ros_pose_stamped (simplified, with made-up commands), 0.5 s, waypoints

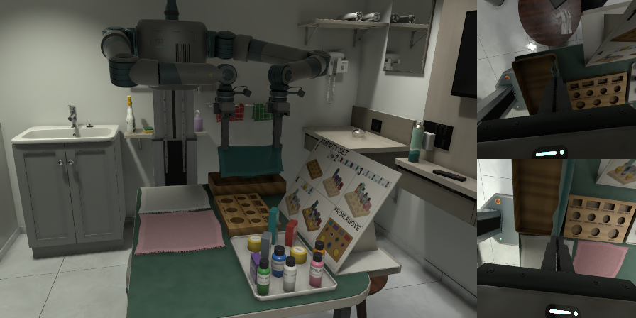R 506 173 210, 0 0 -100, 100 1 0, 4. L 504 373 210, 0 0 -100, 100 0 0, 4. Base. Camera 1737 -34 525, -94 20 -28, 20 98 2
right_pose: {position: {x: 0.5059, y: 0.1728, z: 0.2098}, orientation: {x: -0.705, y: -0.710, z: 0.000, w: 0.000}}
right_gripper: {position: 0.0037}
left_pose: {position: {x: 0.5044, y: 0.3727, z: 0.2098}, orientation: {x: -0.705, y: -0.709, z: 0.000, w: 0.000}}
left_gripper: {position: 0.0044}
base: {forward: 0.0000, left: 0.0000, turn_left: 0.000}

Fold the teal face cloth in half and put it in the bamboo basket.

right_pose: {position: {x: 0.5035, y: 0.1736, z: 0.2051}, orientation: {x: -0.703, y: -0.711, z: 0.002, w: 0.000}}
right_gripper: {position: 0.0000}
left_pose: {position: {x: 0.5009, y: 0.3734, z: 0.2050}, orientation: {x: -0.706, y: -0.709, z: 0.001, w: 0.000}}
left_gripper: {position: 0.0020}
